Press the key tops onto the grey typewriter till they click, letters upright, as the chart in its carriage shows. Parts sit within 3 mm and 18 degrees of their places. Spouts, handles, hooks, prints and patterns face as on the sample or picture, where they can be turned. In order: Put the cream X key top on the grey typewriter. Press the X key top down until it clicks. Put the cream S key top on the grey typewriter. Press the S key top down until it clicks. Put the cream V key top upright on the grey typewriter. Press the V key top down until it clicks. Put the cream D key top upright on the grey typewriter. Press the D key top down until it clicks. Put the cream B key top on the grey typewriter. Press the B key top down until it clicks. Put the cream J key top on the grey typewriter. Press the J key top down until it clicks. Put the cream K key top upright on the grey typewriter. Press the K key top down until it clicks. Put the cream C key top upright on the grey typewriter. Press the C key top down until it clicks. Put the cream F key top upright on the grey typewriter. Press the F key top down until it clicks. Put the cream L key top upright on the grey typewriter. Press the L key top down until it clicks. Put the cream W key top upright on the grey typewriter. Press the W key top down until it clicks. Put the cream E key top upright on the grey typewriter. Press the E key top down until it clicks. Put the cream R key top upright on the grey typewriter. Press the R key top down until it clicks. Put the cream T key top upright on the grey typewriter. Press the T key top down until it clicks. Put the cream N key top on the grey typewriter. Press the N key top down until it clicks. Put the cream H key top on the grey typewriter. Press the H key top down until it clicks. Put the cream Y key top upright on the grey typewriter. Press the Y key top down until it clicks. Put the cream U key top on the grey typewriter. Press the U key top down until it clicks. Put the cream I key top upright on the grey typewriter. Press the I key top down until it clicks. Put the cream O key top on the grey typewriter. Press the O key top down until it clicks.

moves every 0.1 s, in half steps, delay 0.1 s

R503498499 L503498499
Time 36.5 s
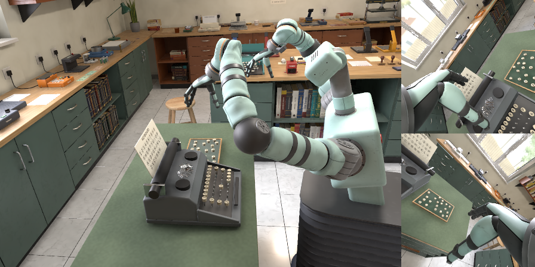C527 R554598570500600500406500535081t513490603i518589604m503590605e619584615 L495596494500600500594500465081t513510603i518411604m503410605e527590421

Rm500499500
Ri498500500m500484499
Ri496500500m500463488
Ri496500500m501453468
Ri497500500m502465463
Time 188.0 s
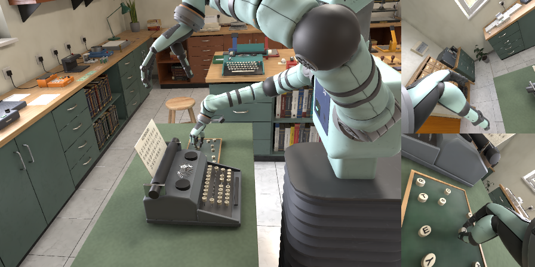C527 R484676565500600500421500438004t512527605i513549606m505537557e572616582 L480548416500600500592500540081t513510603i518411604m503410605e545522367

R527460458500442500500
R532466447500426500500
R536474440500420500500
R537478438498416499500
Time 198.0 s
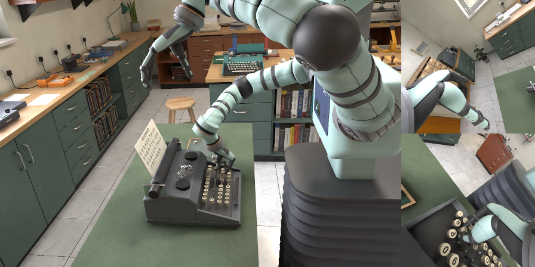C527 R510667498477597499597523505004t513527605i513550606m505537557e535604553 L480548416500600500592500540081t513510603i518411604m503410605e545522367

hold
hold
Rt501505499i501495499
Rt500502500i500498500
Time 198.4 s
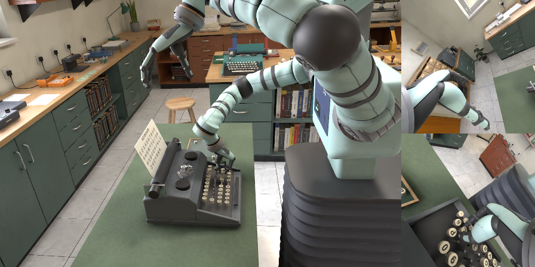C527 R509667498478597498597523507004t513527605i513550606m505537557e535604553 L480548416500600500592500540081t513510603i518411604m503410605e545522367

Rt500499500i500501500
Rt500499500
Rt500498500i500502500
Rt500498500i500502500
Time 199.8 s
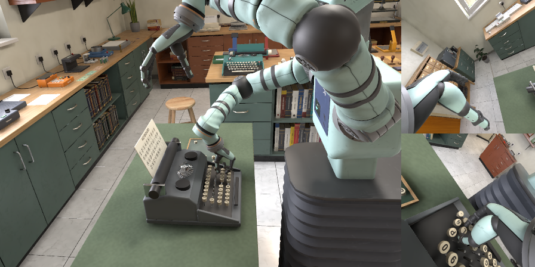C527 R510667498478597498597523507009t513524604i513555605m506537562e535604553 L480548416500600500592500540081t513510603i518411604m503410605e545522367

R505472498500500496500
R511478497500500487500
R518488496501500480500
R516494495502500483500
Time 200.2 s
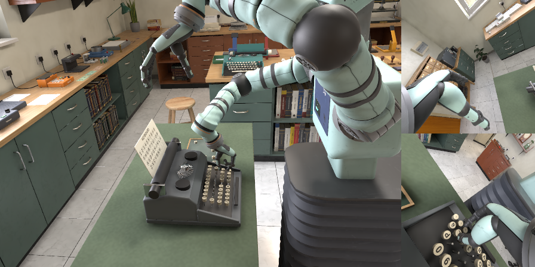C527 R512663498486599499599514508009t513524604i513555605m506537562e533601552 L480548416500600500592500540081t513510603i518411604m503410605e545522367

R511496497500500487500
R507498499
R504498500501500498500
hold
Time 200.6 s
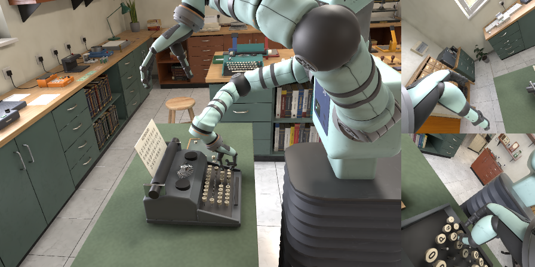C527 R514663497493600499599507508009t513524604i513555605m506537562e532600550 L480548416500600500592500540081t513510603i518411604m503410605e545522367

hold
R503504508
R502512513
R503516508
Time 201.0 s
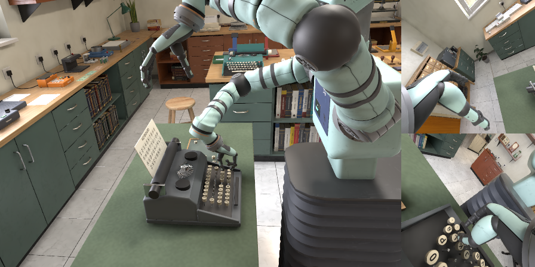C527 R514665498493600500599507508009t513524604i513555605m506537562e533601551 L480548416500600500592500540081t513510603i518411604m503410605e545522367

R501518503
R502516501
R504520502
Rt499500501
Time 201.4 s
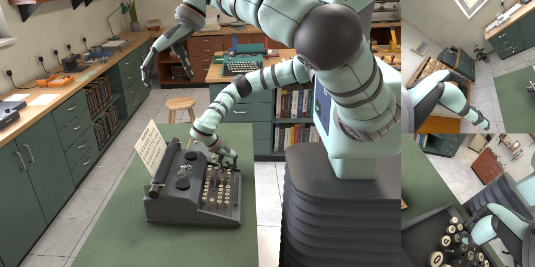C527 R514666498491600499599509507009t514524603i513555605m506537562e533603551 L481548416500600500592500540081t513510603i518411604m503410605e545522367

R501520503
R501520503500500496500
Rt498499502
R503518504t498497502i500501500
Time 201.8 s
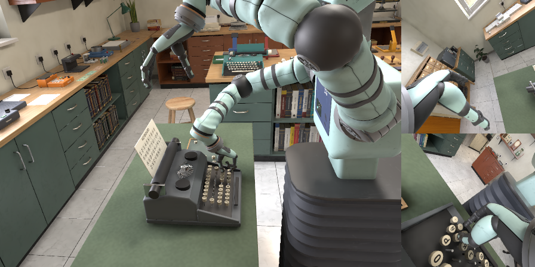C527 R513666498491600500599509507008t514526604i513555605m506537562e533602551 L480548416500600500592500540081t513510603i518411604m503410605e545522367

R504502505t498496502
R503486511500504496500
R501474541498524495500t499496501e516490542
R502468573496546495500t500499499
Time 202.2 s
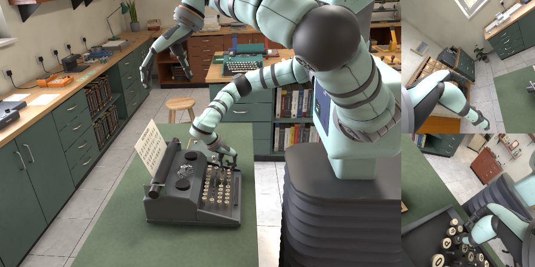C527 R513663502493600500600507499012t512522606i513555605m506537563e535601556 L479549416500600500592500540081t513510603i518411604m503410605e545522367

R502478598496560495500t501501499
R495490613496568495500
R474508609497572496500
R451522597498572495500
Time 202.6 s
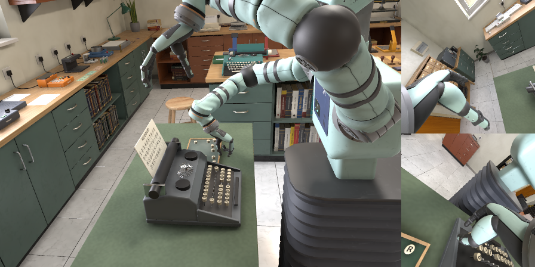C527 R511662525496600499587503451011t513523605i513556605m506537563e547599574 L480548416500600500592500540081t513510603i518411604m503410605e545522366

R436530586498572495500
R430532576499568497500
R440532563501558498500
R452528552501546498500
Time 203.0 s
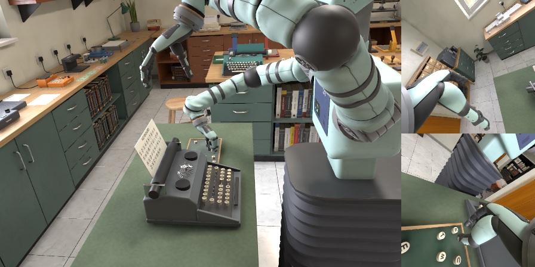C527 R497669543500600499552499415011t513523605i513556605m506537563e549602574 L480548416500600500592500540081t513510603i518411604m503410605e545522367

R470524532502530501500
R485520515502516501500
R494510503
hold
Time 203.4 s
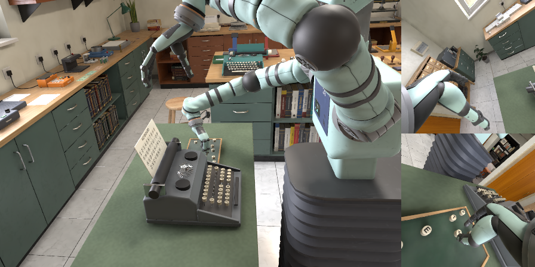C527 R492674548501600499538499408011t513523605i513556605m506537563e548605571 L480548416500600500592500540081t513510603i518411604m503410605e545522367

R502498496
hold
hold
hold
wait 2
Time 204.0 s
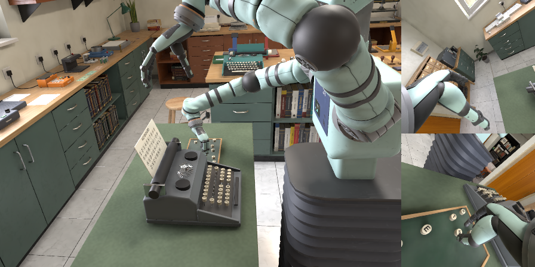C527 R492674548500600500538500408011t513523605i513556605m506537563e548605571 L480548416500600500592500540081t513510603i518411604m503410605e545522367

R502496496
hold
hold
hold
R501510498
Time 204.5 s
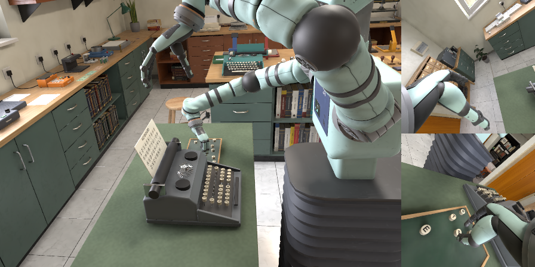C527 R492674547500600500539500408011t513523605i513556605m506537563e548605571 L480548416500600500592500540081t513510603i518411604m503410605e545522367

R502520496
R503520499
R503514499
R503506499
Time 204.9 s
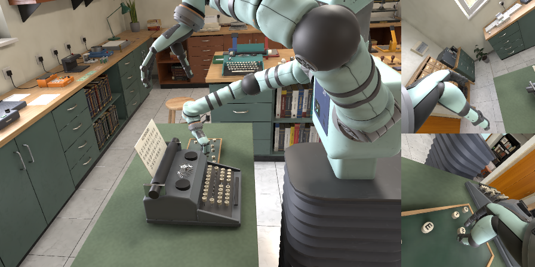C527 R492679547500600500539500408011t513523605i513556605m506537563e547608569 L480548416500600500592500540081t513510603i518411604m503410605e545522367

hold
hold
Rt500503500i500498500
Rt500505500i500496500
Rt500505500
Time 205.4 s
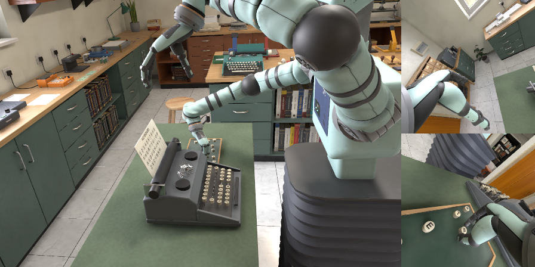C527 R492679547500600500539500408008t513525605i513554605m506537563e547608569 L480548416500600500592500540081t513510603i518411604m503410605e545522367

Rt500505500i500496500
Rt500505500i500496500
Rt500503499i500498499
Rt501505498i501495498m500500497
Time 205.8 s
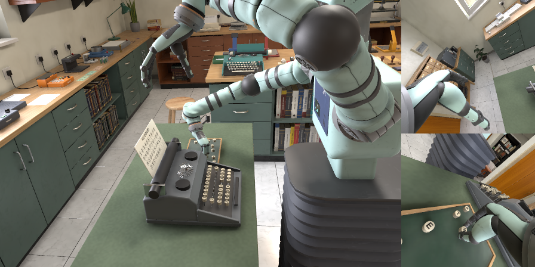C527 R492679547500600500539500408004t513528605i513552606m506537563e547608569 L480548416500600500592500540081t513510603i518411604m503410605e545522367

hold
Rt500506498i501494498
Ri501494499m500500497
hold
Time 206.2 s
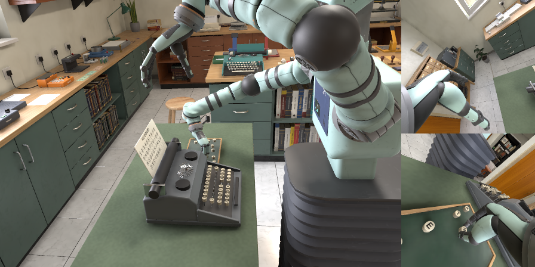C527 R492679547500600500539500408003t513528604i513551605m506537559e547608569 L480548416500600500592500540081t513510603i518411604m503410605e545522367

R503494499
R503480499t501506499m500500498
R504462493500496500500
R516446474499480502500
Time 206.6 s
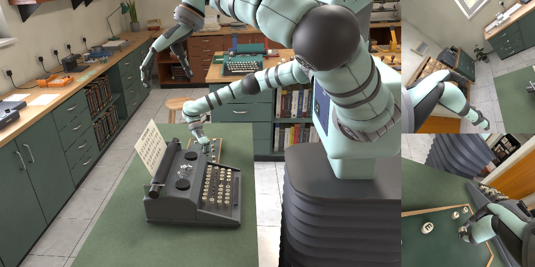C527 R492675546500600500540500408003t513528605i513551605m506537557e548606571 L480548416500600500592500540081t513510603i518411604m503410605e545522367

R530436452498462504500e500466518
R539436430498446504500
R545442415498436504500
R541452404498430504500
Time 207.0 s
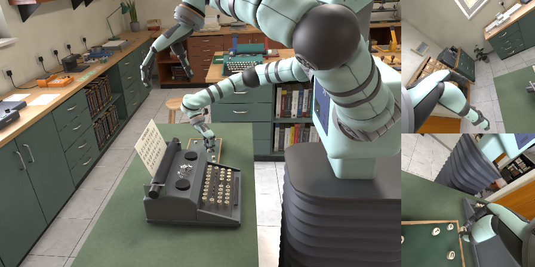C527 R499662533497600498571501429003t513528605i513551605m506537556e547599573 L480548416500600500592500540081t513510603i518411604m503410605e545522367

R530462396498428504500
R513478389498428504500
R501492387500430504500
R496496387499432506500
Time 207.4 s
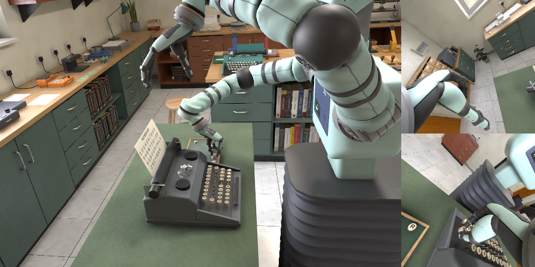C527 R502657509495600496597504476003t513528605i513551605m506537556e535598558 L480548416500600500592500540081t513510603i518411604m503410605e545522367

R496496387501432507500
R496496387503434508500
R497496390502434510500
R496498392500434509500
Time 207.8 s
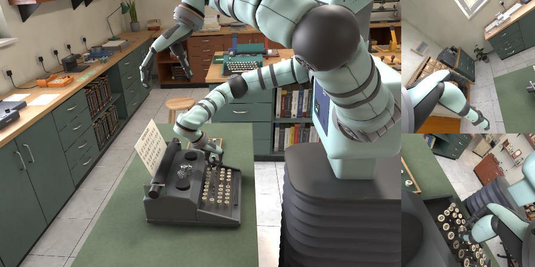C527 R501657484492599493596509528003t513528605i513551605m506537556e526598533 L480548416500600500592500540081t513510603i518411604m503410605e545522367

R496498396500438509500
R496500412502446510500
R498502431503458508500
R500510457500474504500
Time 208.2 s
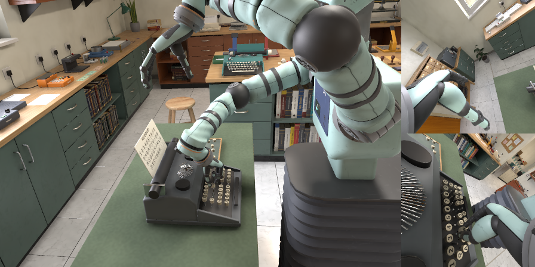C527 R499658464491599491576513564003t513528605i513551605m506537556e527598509 L480548415500600500592500540081t513510603i518411604m503410605e545522367

R502516483498488504500
R502510496
hold
hold
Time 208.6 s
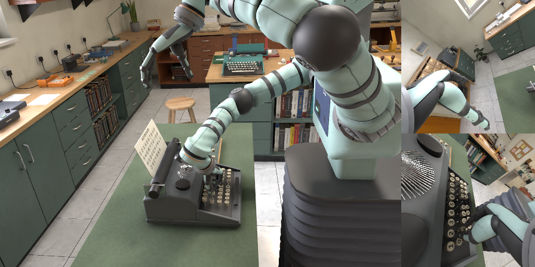C527 R499661461490599490572514568003t513528605i513551605m506537556e528600505 L480548416500600500592500540081t513510603i518411604m503410605e545522367

hold
hold
hold
R502498505
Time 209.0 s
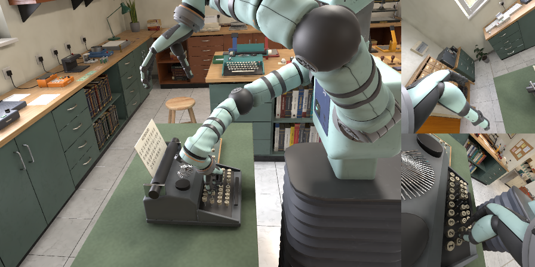C527 R499661461490599490572514568003t513528605i513551605m506537556e528600505 L480548415500600500592500540081t513510603i518411604m503410605e545522367

R503498506
hold
R503496504
hold
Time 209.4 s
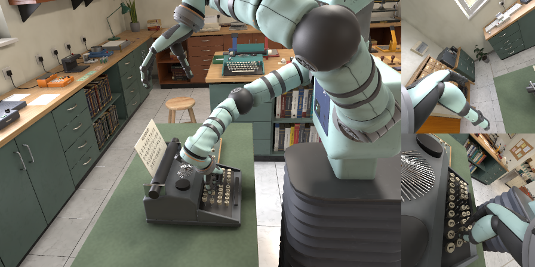C527 R499661462490599490572514568003t513528605i513551605m506537556e528600506 L480548416500600500592500540081t513510603i518411604m503410605e545522367

hold
R502504501
R502512501
R502512501
R504510502
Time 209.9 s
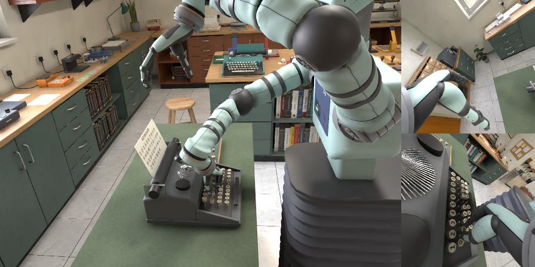C527 R499663461490599490572514568003t513528605i513551605m506537556e529602505 L480548416500600500592500540081t513510603i518411604m503410605e545522367

R504504502
hold
hold
Rt501505499i500496499
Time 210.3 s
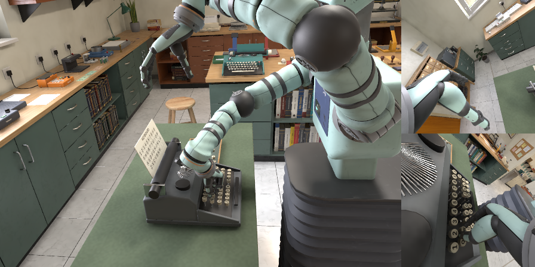C527 R499664461490599490572514568003t513528605i513551605m506537556e529602505 L480548416500600500592500540081t513510603i518411604m503410605e545522367

Rt500502500i500499500
Rt500499500i500501500
Rt500499500i500501500
Rt500498500i500502500
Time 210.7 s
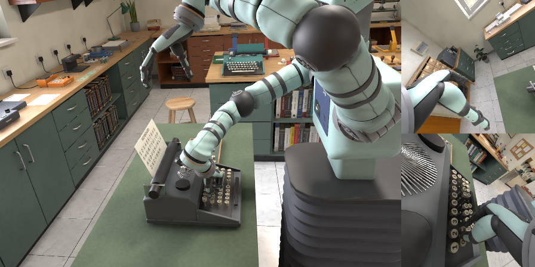C527 R499664461490599490572514568005t513527605i513552606m506537556e529602505 L480548416500600500592500540081t513510603i518411604m503410605e545522367

Rt500497500i500502500
Rt500496500i500504500
Rt500496500i500503500m500500501
Ri500501500m500500502
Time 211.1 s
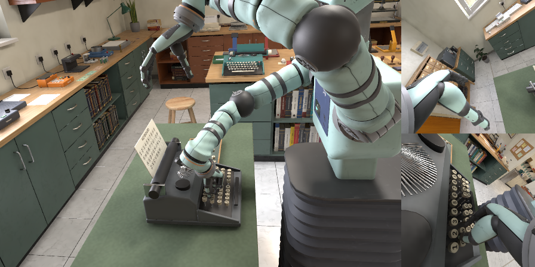C527 R499664461490599490572514568009t512524605i513555606m506537556e529602505 L480548416500600500592500540081t513510603i518411604m503410605e545522367

Rt500499500m500501503
Rt500500499
Rm500500502
R504494502
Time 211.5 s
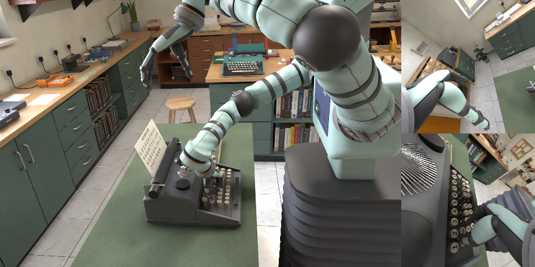C527 R499664461490599490572514568012t512522605i513556606m506538559e529602505 L480548416500600500592500540081t513510603i518411604m503410605e545522367

R507484504501500498500m499500501
R511472506504500497500m499500502
R518480509505500494500
R523494512506500492500
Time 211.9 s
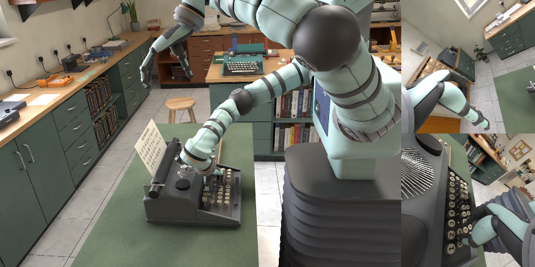C527 R501661462491599492572512568012t512522604i513556606m505537561e528599506 L480548416500600500592500540081t513510603i518411604m503410605e545522367

R518498509505500494500m500499501
hold
hold
hold
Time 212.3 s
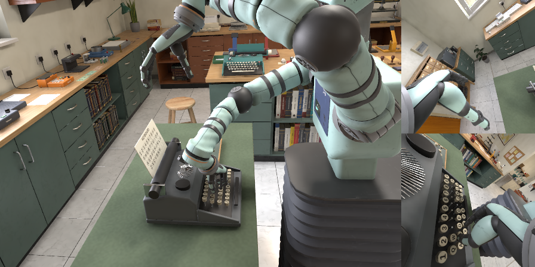C527 R503661463495600495573507569011t512522604i513556606m505537562e528599506 L480548416500600500592500540081t513510603i518411604m503410605e545522367

R499504506
R497512510
R498516508
R501516503
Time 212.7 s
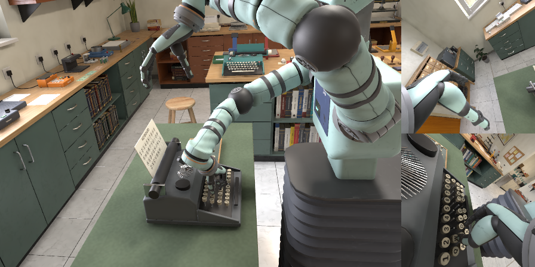C527 R502663464495600495573507568011t512522604i513556606m505536562e528601506 L480548416500600500592500540081t513510603i518411604m503410605e545522367

R504516502
R504520502
Rt500500501
R501520503
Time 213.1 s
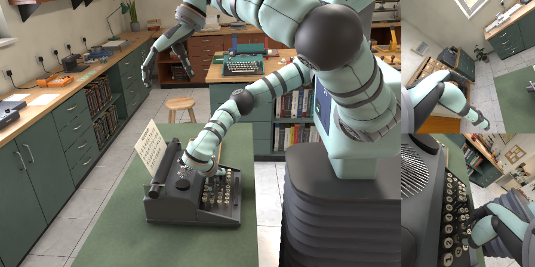C527 R502664464494600494572509568011t513523603i513556606m505536562e529602506 L481548416500600500592500540081t513510603i518411604m503410605e545522367

Rt499500502
R503520504
R504516505t499498502
R504502505
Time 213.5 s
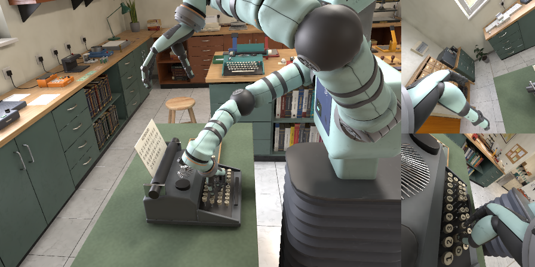C527 R502664464493600494572509568009t513524604i513556606m505536562e529602506 L480548416500600500592500540081t513510603i518411604m503410605e545522367

R503484511503502495500t499497502
R504470543502514496500
R508466579502526496500t501500500
R512476606500532496500t501501499
